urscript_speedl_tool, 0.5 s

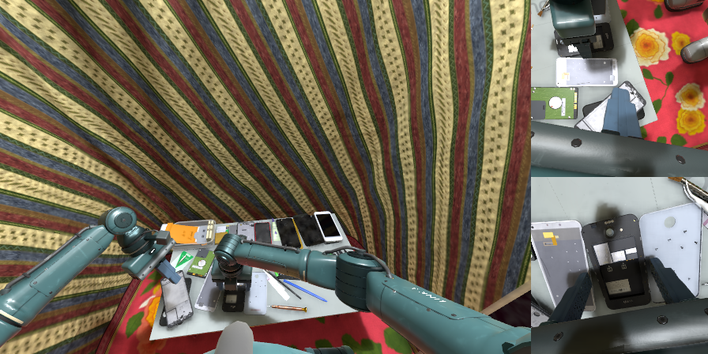R -97 669 308, -3 100 3, 100 3 -1, 75. L -242 549 273, 46 86 -20, -40 0 -92, 0. Base. Camera 954, 0 61 79, 100 0 0

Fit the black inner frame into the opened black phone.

speedl(in_tool([0.000, 0.000, 0.000, 0.00, 0.00, 0.00]), a=5) # right
rq_move(134) # right
speedl(in_tool([0.000, 0.000, 0.000, 0.00, 0.00, 0.00]), a=5) # left
rq_move(255) # left
set_base([0.000, 0.000, 0.000])
